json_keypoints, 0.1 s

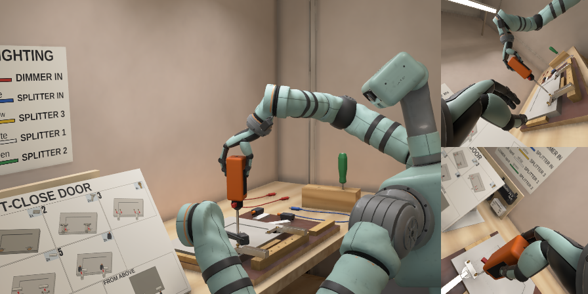R 512 96 237, 0 5 -100, 97 26 1, 36, tips 12 14 104, 17 62 105, 3 63 105. L 445 289 147, 39 -51 -77, -47 61 -64, 22, tips 13 -22 104, 18 -56 105, 4 -57 106. Base. Camera -233 1136 490, 60 -79 -15, -80 -60 -2
{"right": {"points": [512.4, 90.3, 356.8, 485.4, 88.8, 236.6, 539.3, 103.1, 237.2], "thumb": [11.7, 14.1, 104.4], "index": [17.0, 62.1, 105.3], "middle": [3.4, 62.8, 105.4]}, "left": {"points": [397.7, 350.1, 238.9, 434.9, 301.5, 133.6, 454.3, 276.2, 160.3], "thumb": [12.9, -22.3, 104.5], "index": [17.7, -56.2, 104.9], "middle": [3.5, -56.5, 105.6]}, "base": [0.0, 0.0, 0.000]}

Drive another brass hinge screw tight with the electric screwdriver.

{"right": {"points": [512.1, 88.2, 361.6, 492.1, 89.8, 241.5, 531.4, 100.8, 242.1], "thumb": [15.8, 50.1, 91.3], "index": [16.5, 38.7, 98.3], "middle": [3.9, 49.1, 100.6]}, "left": {"points": [397.6, 349.9, 239.1, 434.8, 301.3, 133.8, 454.1, 276.0, 160.4], "thumb": [13.0, -22.0, 104.5], "index": [17.8, -56.4, 104.9], "middle": [3.5, -56.6, 105.9]}, "base": [0.0, -0.2, 0.000]}
